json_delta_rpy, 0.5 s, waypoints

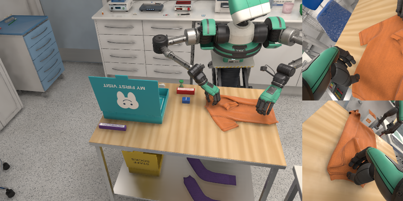R 450 -197 816, 1 1 -100, 33 94 1, 15, tips 15 32 124, 21 62 125, 4 62 126, -12 62 122, -28 64 110. L 599 36 878, -1 1 -100, -68 73 1, 31, tips 15 -24 124, 21 -70 125, 4 -69 125, -13 -70 122, -28 -72 109. Base. Camera 1619 -419 1739, -78 -9 -62, -7 100 -6

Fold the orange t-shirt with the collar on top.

{"right": {"position": {"x": -1.0, "y": -30.0, "z": -0.6}, "rotation": {"roll": -0.1, "pitch": 0.1, "yaw": 0.0}, "grip": 0.16, "thumb": {"thumb_x": -0.5, "thumb_y": 0.3, "thumb_z": -0.1}, "index": {"index_x": -1.0, "index_y": -1.0, "index_z": 0.0}, "middle": {"middle_x": 0.0, "middle_y": 0.0, "middle_z": -1.0}, "ring": {"ring_x": 0.0, "ring_y": -0.1, "ring_z": 0.0}, "little": {"little_x": 0.1, "little_y": 0.8, "little_z": 0.0}}, "left": {"position": {"x": 13.7, "y": -7.0, "z": -4.8}, "rotation": {"roll": 0.0, "pitch": -0.1, "yaw": 17.0}, "thumb": {"thumb_x": 0.1, "thumb_y": 0.1, "thumb_z": 0.0}, "index": {"index_x": 0.0, "index_y": -0.4, "index_z": -0.5}, "middle": {"middle_x": 0.5, "middle_y": -0.2, "middle_z": 0.0}, "ring": {"ring_x": 0.0, "ring_y": 0.2, "ring_z": 0.0}, "little": {"little_x": 0.3, "little_y": 0.4, "little_z": -0.1}}, "base": {"forward": -0.1, "left": 0.2, "turn_left": 0.1}}
